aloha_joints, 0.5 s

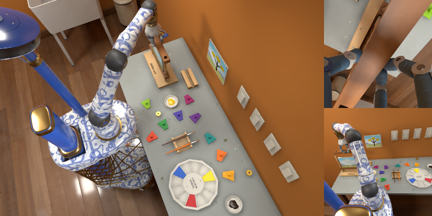R joints -18 31 30 68 -15 84 -135, 485 301 1141, 1 0 -100, -100 0 -1, 26, tips 0 -34 147, 9 11 142, -8 12 142. Torso joints 555. Base. Camera 258 -637 2285, 9 42 -90, 93 -36 -8
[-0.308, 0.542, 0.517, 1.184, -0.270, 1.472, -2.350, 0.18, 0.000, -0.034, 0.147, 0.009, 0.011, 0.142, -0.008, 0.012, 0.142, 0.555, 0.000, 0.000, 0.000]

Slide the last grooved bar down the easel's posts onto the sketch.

[-0.426, 0.658, 0.502, 1.069, -0.332, 1.461, -2.264, 0.08, 0.000, -0.003, 0.133, 0.014, -0.008, 0.138, -0.013, -0.008, 0.138, 0.555, 0.000, 0.000, 0.000]
